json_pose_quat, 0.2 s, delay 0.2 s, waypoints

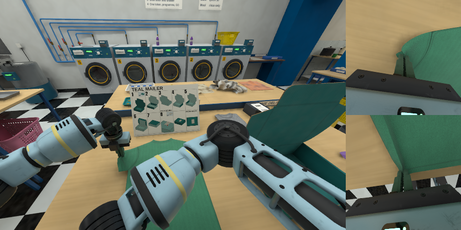R 255 109 33, -1 7 -100, -1 -100 -7, 4. L 571 183 52, -1 2 -100, -1 -100 -2, 3. Base. Head -8 35. Camera 196 -12 521, 81 -12 -57, -14 -99 0
{"right": {"position": [0.255, 0.109, 0.033], "rotation": [0.035, -0.999, 0.005, 0.004], "gripper": 0.004}, "left": {"position": [0.571, 0.183, 0.052], "rotation": [0.012, -1.000, 0.005, 0.005], "gripper": 0.003}, "base": [0.000, 0.000, 0.000], "head": [-0.141, 0.610]}

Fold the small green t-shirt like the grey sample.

{"right": {"position": [0.254, 0.104, 0.048], "rotation": [0.059, -0.998, 0.005, 0.004], "gripper": 0.000}, "left": {"position": [0.569, 0.164, 0.082], "rotation": [0.001, -1.000, 0.003, 0.003], "gripper": 0.000}, "base": [-0.001, 0.000, 0.000], "head": [-0.140, 0.613]}
